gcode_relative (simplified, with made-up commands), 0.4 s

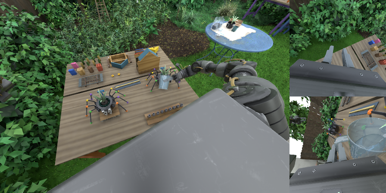R 477 -442 214, 32 89 -32, 50 -44 -74, 7. L 618 384 449, 53 49 -69, 68 -73 0, 28. Base. Camera 110 -36 798, 46 -28 -84, -51 -86 0

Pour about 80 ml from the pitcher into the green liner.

T1 G91 G1 X0.0 Y0.0 Z0.0 A0.0 B0.0 C0.0 S5.2
